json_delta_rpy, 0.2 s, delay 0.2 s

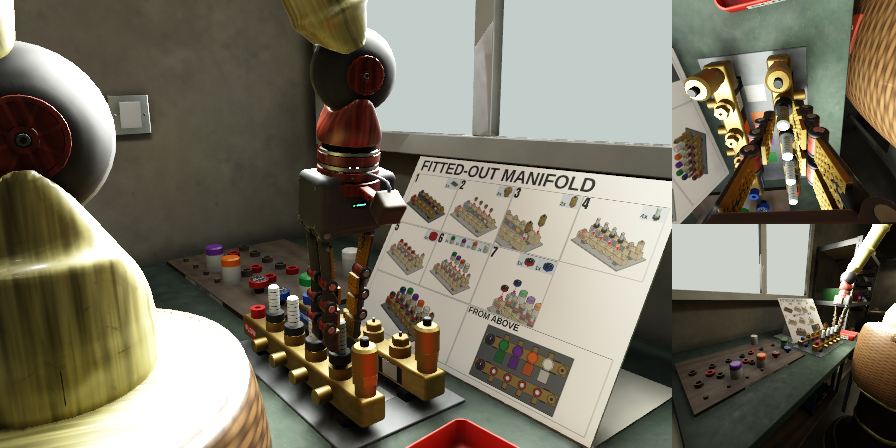R 308 100 966, -2 15 -99, -99 -15 0, 23. Base. Camera 104 -442 1215, 34 91 -22, 93 -36 -3

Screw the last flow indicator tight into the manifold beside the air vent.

{"arm": {"position": {"x": -0.3, "y": 1.5, "z": -0.4}, "rotation": {"roll": -2.5, "pitch": -0.4, "yaw": 0.0}}}
